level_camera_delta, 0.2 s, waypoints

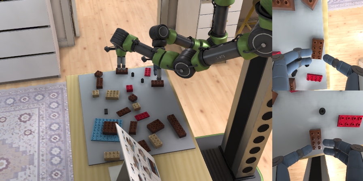R 110 1148 1320, 0 100 -1, -2 1 100, 23, tips 0 -20 129, 12 20 131, -12 20 131. L -74 1150 1416, 0 100 0, 1 0 100, 24, tips 0 21 130, 12 -20 130, -12 -20 130. Base. Camera 1200, 0 68 73, 100 0 0

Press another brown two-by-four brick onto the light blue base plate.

R500501497500500500501t500500500i500500500m500499500 L500500500500500500501t500500500i500500500m500500500 B500500500
